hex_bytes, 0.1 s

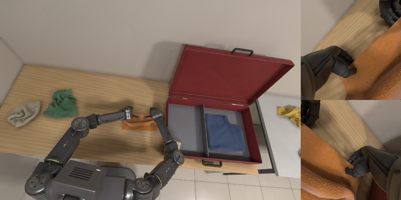R 145 1167 453, 0 99 -14, -3 14 99, 15, tips 13 28 103, 18 54 104, 4 56 104, -10 55 102, -23 56 92. L -19 1168 453, -1 99 -13, -7 -14 -99, 15, tips 13 -27 103, 18 -54 105, 3 -56 105, -11 -55 102, -23 -57 92. Base. Camera 1965, 11 89 45, 99 -12 0

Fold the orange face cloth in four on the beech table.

7FF7F980D800800800D2D7F881080E800800800800800800800800800800800800801813802800800800D2A80080080080081480880081C807800800800800800800800800800
